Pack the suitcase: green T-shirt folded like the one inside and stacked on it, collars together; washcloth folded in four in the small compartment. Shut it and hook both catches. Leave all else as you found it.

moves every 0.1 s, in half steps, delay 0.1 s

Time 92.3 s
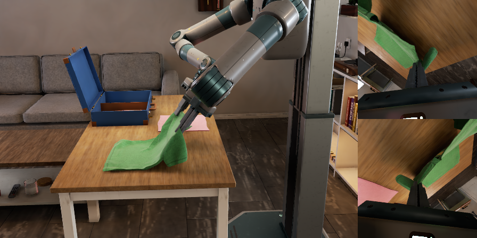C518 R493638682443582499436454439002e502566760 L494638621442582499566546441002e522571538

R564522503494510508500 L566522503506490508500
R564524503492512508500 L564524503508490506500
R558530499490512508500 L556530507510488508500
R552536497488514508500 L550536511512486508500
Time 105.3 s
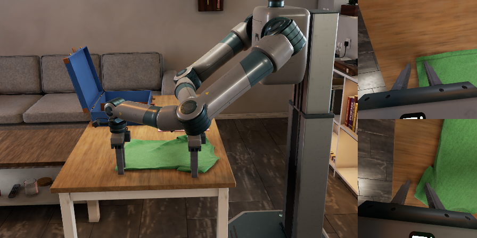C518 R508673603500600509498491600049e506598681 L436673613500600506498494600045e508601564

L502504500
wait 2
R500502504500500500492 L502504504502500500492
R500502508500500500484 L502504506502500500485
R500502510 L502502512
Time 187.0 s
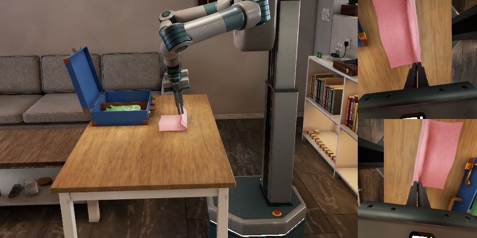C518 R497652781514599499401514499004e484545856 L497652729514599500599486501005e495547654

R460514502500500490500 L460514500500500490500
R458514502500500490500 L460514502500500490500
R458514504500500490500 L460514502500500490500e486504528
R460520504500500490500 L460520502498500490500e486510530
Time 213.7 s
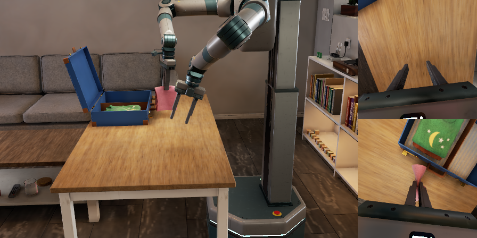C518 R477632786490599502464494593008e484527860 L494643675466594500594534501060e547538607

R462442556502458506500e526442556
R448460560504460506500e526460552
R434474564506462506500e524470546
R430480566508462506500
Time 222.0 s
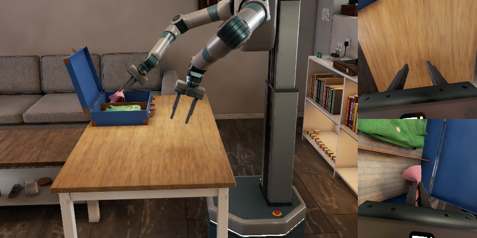C518 R407649835428569500431428500008e502554888 L494643675466594500594534501060e547538607

R540520502500500494500
R538522502500500492500
R538524502500500490500
R538524502500500490500
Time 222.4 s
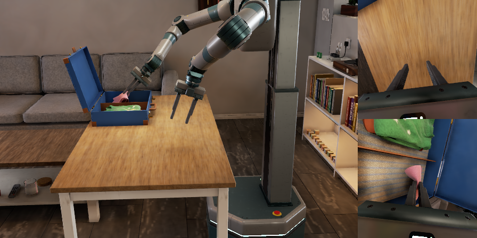C518 R413653835430571500429430500008e503555890 L494643675466594500594534501060e547538607

R540524502500500490500
R538522502500500490500
R528516502500500492500
hold
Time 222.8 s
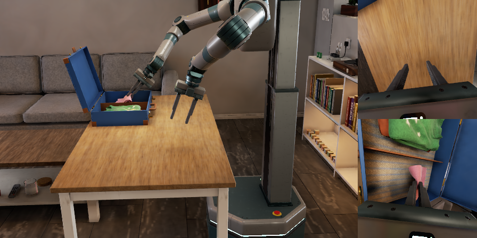C518 R419657835434575500425434500008e504556891 L494643675466594500594534501060e547538607

R508504500
hold
R504500500500500498500
hold
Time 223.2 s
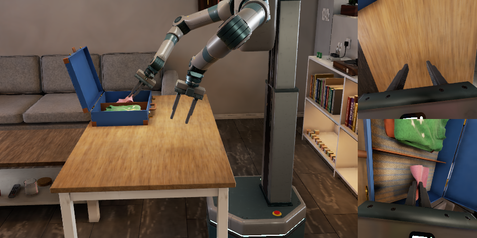C518 R420658835435576500424435499008e505556891 L494643675466594500594534501060e547538607

hold
hold
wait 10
R512508502500500490500e488488490
R520516502500500482500e482480486
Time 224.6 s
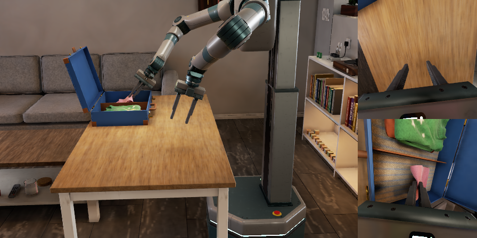C518 R421658835436577500423436499008e504555891 L494643675466594500594534501060e547538607

R528524502500500476500e478476482
R530526502500500472500e476476478
R530530502500500470500e472476472
R526528500500500470500e470474468
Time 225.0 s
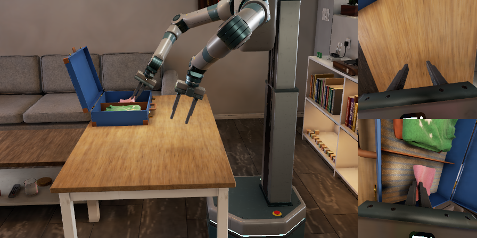C518 R424662836446584500416446499008e502553889 L494643675466594500594534501060e547538607

R524528500500500470500e470476466
R522526502500500472500e476486470
R516518500500500480500e484498476
Re492500486
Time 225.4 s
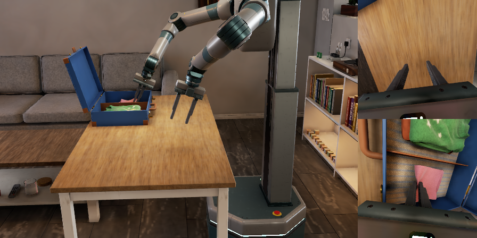C518 R428667836459591500409459499007e498549884 L494643675466594500594534501060e547538607

R506502500500500494500
hold
hold
hold
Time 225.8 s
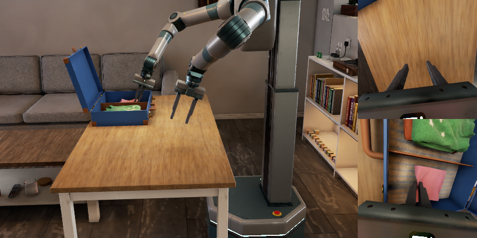C518 R428668836463593500407463499007e497549883 L494643675466594500594534501060e547538607

R504498500500500500504
R506496500500500498516
R508496500
R508496502500500498512
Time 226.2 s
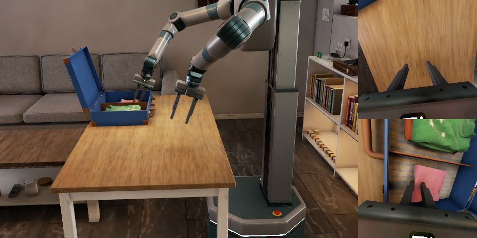C518 R429668836463593500407463499023e497549883 L494643675466594500594534501060e547538607

R508496502
R508494502500500498500
R512480500500500496500
R518466500500500496503
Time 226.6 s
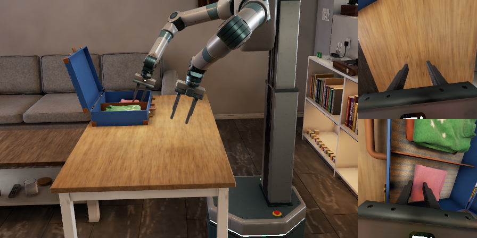C518 R430667836464593500407464499035e497548884 L494643675466594500594534501060e547538607

R522454502500500494500
R524450502500500494500
R522448502500500494500
R522446500498502494505
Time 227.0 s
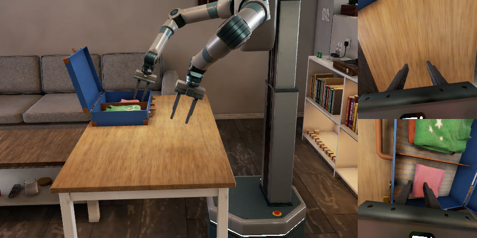C518 R433661836467594500406467499038e498544886 L494643675466594500594534501060e547538607

R520436496496506498500
R518424496494512502503e512456526
R516414494494516506500
R516410494494518506503
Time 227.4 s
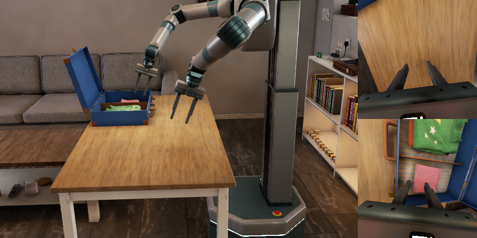C518 R435651835467594499406467503046e500538890 L494643675466594500594534501060e547538607

R516408492494520508500
R514414492492520508500
R512438496
R506464498
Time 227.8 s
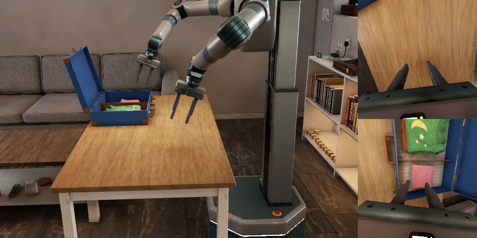C518 R438637834463593500408463515049e503531895 L494643675466594500594534501060e547538607

hold
hold
hold
hold
R486476492492508506500
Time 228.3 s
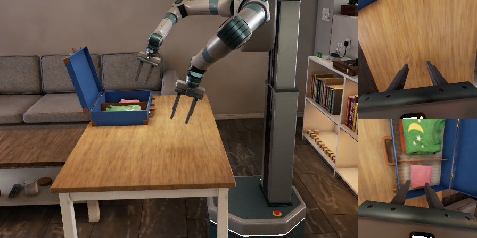C518 R438634834462593500409463517049e504530896 L494643675466594500594534501060e547538607

R468454482482518512503e504494504
R454436476474524518500e510492512
R448432472470526520505
R446430472468526522500
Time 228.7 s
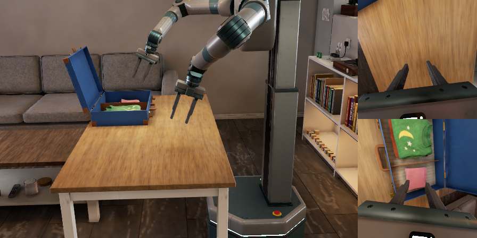C518 R433628831457590495413460528055e505529897 L494643675466594500594534501060e547538607

R444426472470528522500
R444426472470528522500
R444426472470528522500
R446426472468526524500
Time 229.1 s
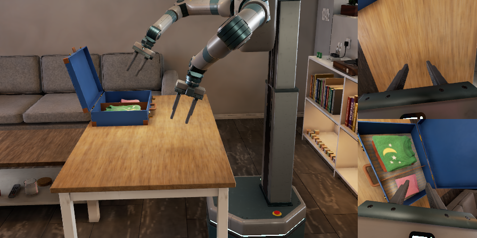C518 R424616826445583488424456548054e507529899 L494643675466594500594534501060e547538607

R446426474468528524504
R446424474468528524500e496514494
R446424476470528522500
R444424476470526522500
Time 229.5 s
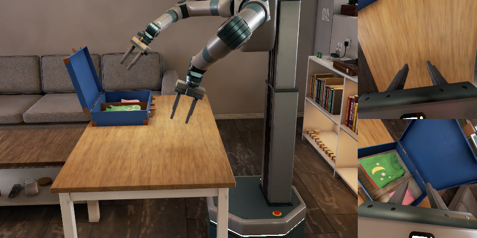C518 R415605822434573484438458566058e507532900 L494643675466594500594534501060e547538607

R444426476470526522503
R436434474470526522500
R426440472470526522500
R416446471470526522500
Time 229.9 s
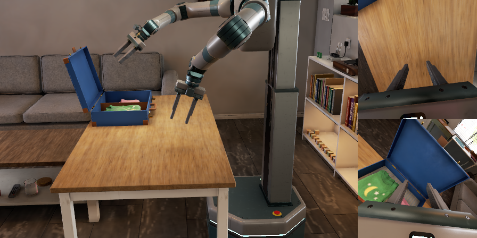C518 R405594818424562483453463580061e506534898 L494643675466594500594534501060e547538607

R412450471470526522500e464536450
R412450471470528522500e462536444
R412450471470528522504e462536440
R414450471470528522500
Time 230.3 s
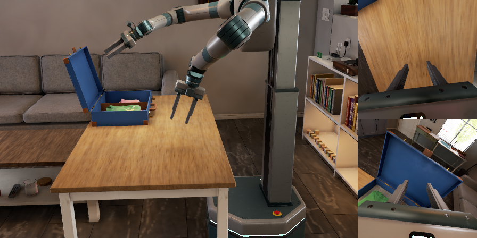C518 R391586813415551486469473591063e501540891 L494643675466594500594534501060e547538607

R414450473470526522500
R414450473472526522500
R414450473472526522500
R414452473472526522500e461534410
